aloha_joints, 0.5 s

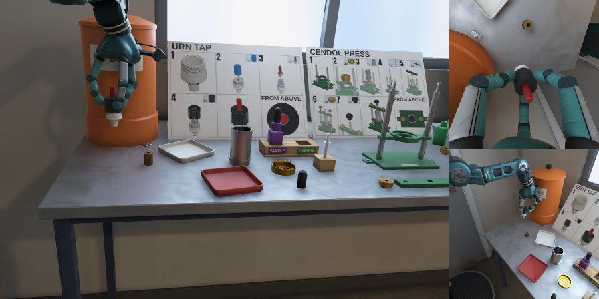R joints -3 36 56 -14 -68 -148, 586 20 143, -19 10 -98, -88 43 22, 38, tips 0 -27 153, 24 14 153, -23 13 153. Torso joints 832. Base. Camera -236 -262 334, 94 2 -34, 4 -100 5
[-0.057, 0.621, 0.984, -0.247, -1.189, -2.584, 0.26, 0.000, -0.027, 0.153, 0.024, 0.014, 0.153, -0.023, 0.013, 0.153, 0.832, 0.000, 0.000, 0.000]

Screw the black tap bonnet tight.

[-0.074, 0.685, 0.861, -0.480, -1.555, -1.540, 0.12, 0.000, -0.005, 0.142, -0.004, -0.002, 0.137, 0.004, -0.002, 0.137, 0.832, 0.000, 0.000, 0.000]
